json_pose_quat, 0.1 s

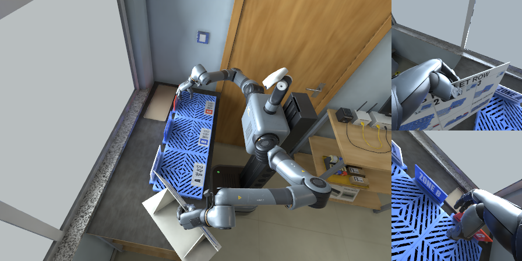R 499 -288 1017, -15 3 -99, 99 7 -15, 56, tips 17 10 124, 27 83 125, 6 83 124, -16 83 121. L 475 490 1120, 22 -61 -76, -82 -54 19, 0, tips 16 -39 123, 24 -54 125, 6 -51 124, -13 -48 121. Base. Camera 493 751 1996, -5 -61 -79, -100 -2 8
{"right": {"position": [0.499, -0.288, 1.017], "rotation": [0.065, -0.682, -0.727, 0.040], "gripper": 0.056, "thumb": [0.017, 0.010, 0.124], "index": [0.027, 0.083, 0.125], "middle": [0.006, 0.083, 0.124], "ring": [-0.016, 0.083, 0.121]}, "left": {"position": [0.475, 0.490, 1.120], "rotation": [0.239, 0.841, -0.415, 0.252], "gripper": 0.000, "thumb": [0.016, -0.039, 0.123], "index": [0.024, -0.054, 0.125], "middle": [0.006, -0.051, 0.124], "ring": [-0.013, -0.048, 0.121]}, "base": [0.000, 0.000, 0.000]}

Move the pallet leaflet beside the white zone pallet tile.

{"right": {"position": [0.500, -0.288, 1.016], "thumb": [0.017, 0.011, 0.124]}, "left": {"position": [0.467, 0.475, 1.120], "rotation": [0.262, 0.802, -0.483, 0.234], "thumb": [0.020, -0.066, 0.110], "index": [0.023, -0.038, 0.117], "middle": [0.006, -0.041, 0.119], "ring": [-0.013, -0.044, 0.120]}}
